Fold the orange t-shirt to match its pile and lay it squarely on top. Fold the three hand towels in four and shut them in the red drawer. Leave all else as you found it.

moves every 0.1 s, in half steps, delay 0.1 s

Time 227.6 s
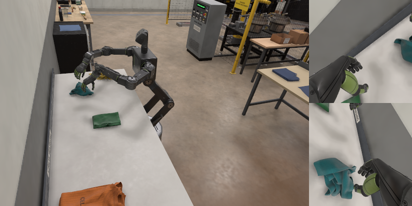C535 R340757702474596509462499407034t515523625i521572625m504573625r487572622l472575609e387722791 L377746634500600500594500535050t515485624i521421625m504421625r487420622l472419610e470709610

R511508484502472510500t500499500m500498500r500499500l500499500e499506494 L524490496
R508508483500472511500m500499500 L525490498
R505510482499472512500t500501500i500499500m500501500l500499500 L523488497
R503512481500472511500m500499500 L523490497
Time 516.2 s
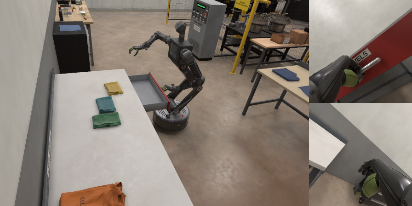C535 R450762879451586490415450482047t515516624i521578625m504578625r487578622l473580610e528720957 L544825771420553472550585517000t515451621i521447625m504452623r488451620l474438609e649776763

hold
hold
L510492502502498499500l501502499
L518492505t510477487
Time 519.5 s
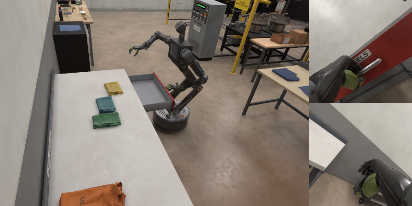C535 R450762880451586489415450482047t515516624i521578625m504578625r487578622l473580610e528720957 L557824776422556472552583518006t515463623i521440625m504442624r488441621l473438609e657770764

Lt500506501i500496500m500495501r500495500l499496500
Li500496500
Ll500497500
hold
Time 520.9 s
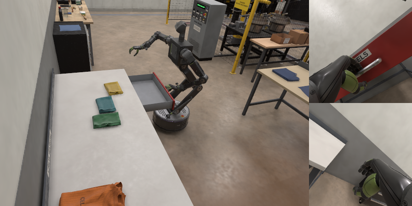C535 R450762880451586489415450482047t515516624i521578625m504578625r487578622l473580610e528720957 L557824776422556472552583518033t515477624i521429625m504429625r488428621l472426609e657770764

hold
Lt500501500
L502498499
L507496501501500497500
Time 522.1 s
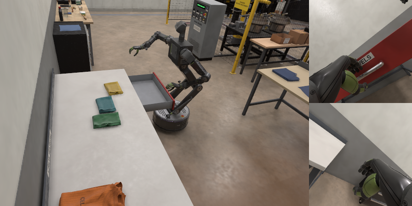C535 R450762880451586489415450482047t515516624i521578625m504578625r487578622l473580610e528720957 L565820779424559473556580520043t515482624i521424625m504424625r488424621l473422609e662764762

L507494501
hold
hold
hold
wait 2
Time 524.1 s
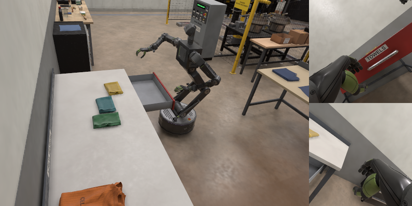C535 R473761865450586490416449482047t515516624i521578625m504578625r487578622l473580610e549720943 L588819765424560473556580520043t515482624i521424625m504424625r488424621l472422609e684762748

B501515500
B500523500
B499530500
B499536500
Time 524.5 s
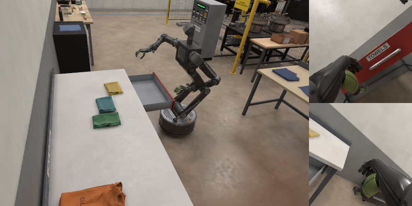C535 R472763863451587489415450483047t515516624i521578625m504578625r487578622l473580610e551720938 L587819762425560473557580520043t515482624i521424625m504424625r488424621l472422609e686762742

B500541500
B500547500
B500551500
B500555500
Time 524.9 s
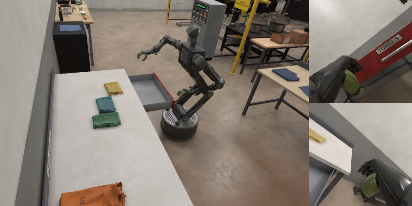C535 R479762844451586489415450482047t515516624i521578625m504578625r487578622l473580610e557720921 L595819743425560473557580520043t515482624i521424625m504424625r488424621l472422609e692762726

B500560501
B500564501
B500567500
B500568500
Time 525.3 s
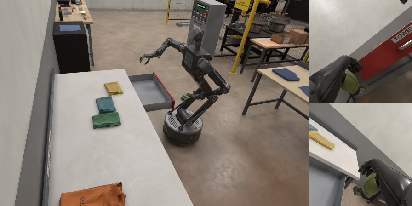C535 R487762823451586489415450482047t515516624i521578625m504578625r487578622l473580610e565720897 L602819723425560473557580520043t515482624i521424625m504424625r488424621l472422609e701762702

B500570500
B500571500
B500572500
B500572500
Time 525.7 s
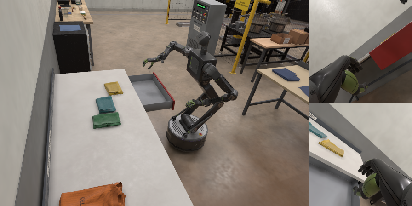C535 R498762791451586489415450482047t515516624i521578625m504578625r487578622l473580610e576720869 L614819691425560473557580520043t515482624i521424625m504424625r488424621l472422609e711762674

B500571500
B500569500
B500568501
B500565501
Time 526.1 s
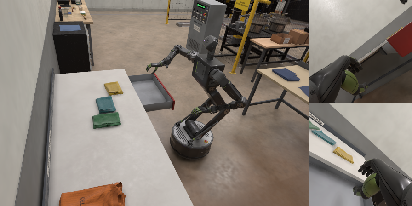C535 R509762762451586490415450482047t515516624i521578625m504578625r487578622l473580610e586720840 L624819662425560473557580520043t515482624i521424625m504424625r488424621l472422609e722762645

B500562500
B500558500
B500554500
B500549500
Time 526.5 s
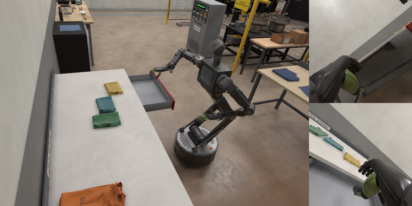C535 R518762736451586490415450482047t515516624i521578625m504578625r487578622l473580610e595720814 L634819636425560473557580520043t515482624i521424625m504424625r488424621l472422609e731762619

B500544500
B500539500
B500532500
B500526500
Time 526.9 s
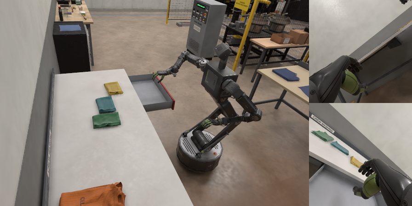C535 R525762717451586490416450482047t515516624i521578625m504578625r487578622l473580610e602720796 L640819618425560473556580520043t515482624i521424625m504424625r488424621l472422609e738762601

B500519500
B500513500
hold
hold
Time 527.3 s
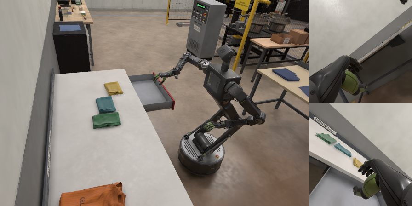C535 R528762709451586490416450482047t515516624i521578625m504578625r487578622l473580610e605720788 L643819609425560473556580520043t515482624i521424625m504424625r488424621l472422609e741762593

hold
hold
hold
hold
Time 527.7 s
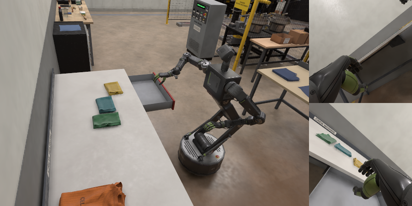C535 R527762710451586489415450482047t515516624i521578625m504578625r487578622l473580610e605720788 L643819610425560473557580520043t515482624i521424625m504424625r488424621l472422609e741762592

Le504498509
Le518494536
Le527492560
Le528490573
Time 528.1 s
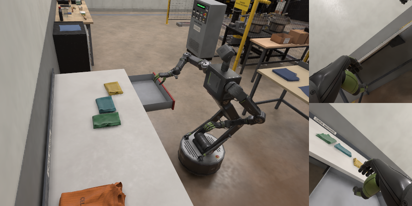C535 R528762709451586489415450482047t515516624i521578625m504578625r487578622l473580610e605720788 L643819609425560473557580520043t515482624i521424625m504424625r488424621l472422609e742761596

L499498498e522490575
Le516490576
Le511492574
Le505494572
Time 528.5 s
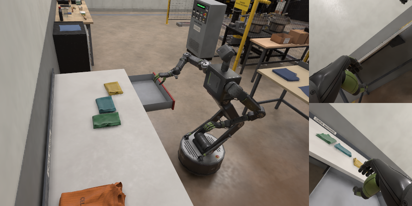C535 R528762710451586489415450482047t515516624i521578625m504578625r487578622l473580610e605720788 L643819609425560473557580520043t515482624i521424625m504424625r488424621l472422609e747759612

Le500494570
L494498485
L486498469502498499500
L477494447502496499500
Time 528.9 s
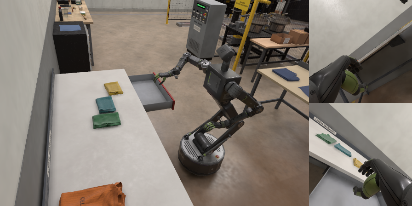C535 R528762710451586489416450482047t515516624i521578625m504578625r487578622l473580610e605720787 L643819609425560473557580520043t515482624i521424625m504424625r488424621l472422609e747758624

L471492430501494497500
L470486422502492495500
L471482419502492495500
L474480422502492495500
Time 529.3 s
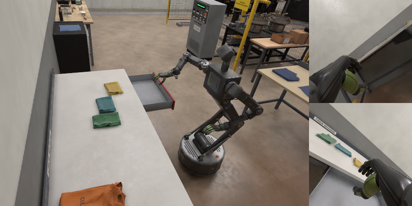C535 R528762709451586489415450482047t515516624i521578625m504578625r487578622l473580610e605720787 L638817595428562471558578523043t515482624i521424625m504424625r488424621l472422609e746761621

L477480423502492495500
L480478424502492495500
L482476425503492497500
L487476427502490495500
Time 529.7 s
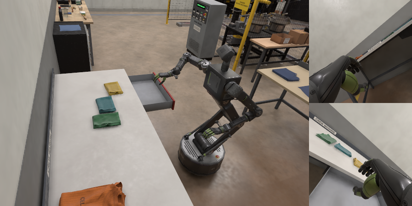C535 R528762709451586489415450482047t515516624i521578625m504578625r487578622l473580610e605720787 L633813578432565468559576528043t515482624i521424625m504424625r488424621l472422609e743764618

L489472426504490494500
L492468427505488491500
L490462423505486491500
L493460424507486490500
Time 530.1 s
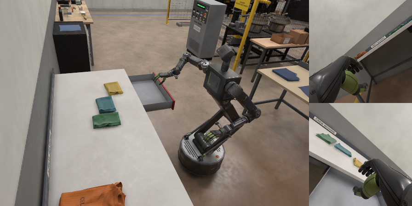C535 R528762709451586489415450482047t515516624i521578625m504578625r487578622l473580610e605720787 L631807562437570465560572535043t515482624i521424625m504424625r488424621l472422609e740768617

L497456425506488489500
L501452428506488489500
L502448429507486490500
L503444433507486490500
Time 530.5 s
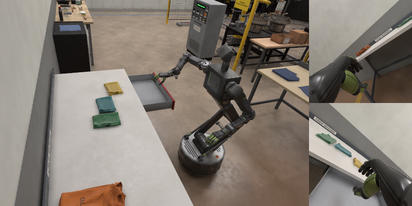C535 R527762709451586489415450482047t515516624i521578625m504578625r487578622l473580610e605720787 L631799548445575463562566543043t515482624i521424625m504424625r488424621l472422609e731776619

L508444440506486489500
L512440447506486489500e464522457
L516440456509484490500e478510444
L517436460510482489500
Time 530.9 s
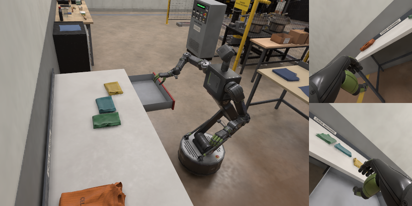C535 R527762709451586489415450482047t515516624i521578625m504578625r487578622l473580610e605720787 L633787534455581462561559552043t515482624i521424625m504424625r488424621l472422609e722783613

L516432462510482489500
L515428465510482489500
L514422468510480489500
L513432475509482492500
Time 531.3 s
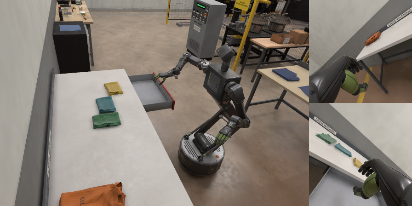C535 R527762709451586489415450482047t515516624i521578625m504578625r487578622l473580610e605720787 L637773526466586463558550564043t515482624i521424625m504424625r488424621l472422609e716784597

L512448482508488492500
L506468489504494494500
hold
hold
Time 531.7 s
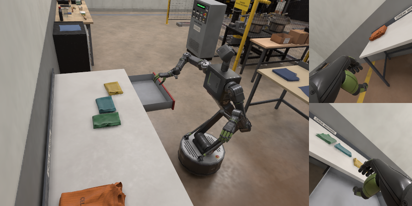C535 R527762709451586489415450482047t515516624i521578625m504578625r487578622l473580610e605720787 L640760521475590466553543574043t515482624i521424625m504424625r488424621l472421609e712780582

hold
L500500500
hold
L501500502
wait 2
